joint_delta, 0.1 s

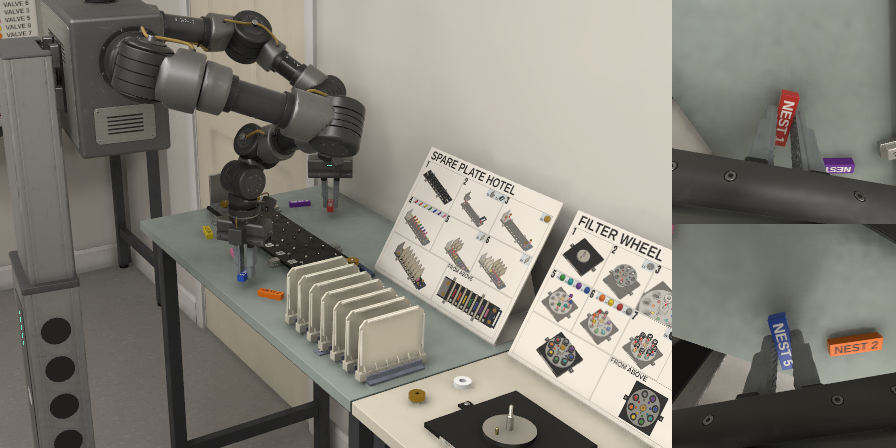R joints 73 16 -122 128 -69 -35 -25, 285 -159 35, 0 0 -100, 70 -71 0, 15. L joints 83 4 -131 55 -51 16 -145, 617 156 36, 0 1 -100, -91 41 0, 15. Torso joints 881. Base. Camera -341 -2093 947, 37 85 -37, 92 -40 0

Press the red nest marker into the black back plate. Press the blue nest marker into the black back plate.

R539487534478493565544485 L508588610680427373793485 B500500500
